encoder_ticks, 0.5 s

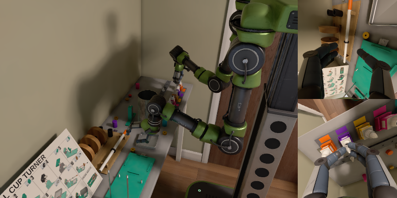R joints 29 7 103 -34 -102 -109, 427 -469 909, 3 10 -99, 34 93 10, 4, tips 0 -11 145, 12 9 147, -12 12 147. L joints -3 -8 119 0 -106 3, 507 201 929, 71 0 -71, -71 0 -71, 47, tips 0 33 145, 12 -31 147, -12 -31 147. Torso joints 684. Base. Camera 157 1104 1751, 25 -81 -53, -95 -30 2
2382,2123,3225,1657,893,806,4,0,-11,145,12,9,147,-12,12,147,2010,1955,3405,2045,843,2086,47,0,33,145,12,-31,147,-12,-31,147,684,0,0,2048

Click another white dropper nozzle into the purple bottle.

2383,2119,3208,1660,911,818,0,0,-8,144,12,7,146,-12,9,146,2009,1955,3405,2045,843,2086,47,0,33,145,12,-32,146,-12,-32,146,683,0,0,2048
